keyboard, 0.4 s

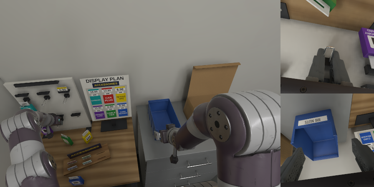R 126 605 367, -9 80 60, -99 0 -14, 94. L -535 766 537, -7 87 49, -99 0 -14, 16. Base. Camera 1653, 0 68 73, 100 0 0

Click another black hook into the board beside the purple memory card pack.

R> d1 s1 L> a1 f1 w9 i1 x16 B 0 0 0.1
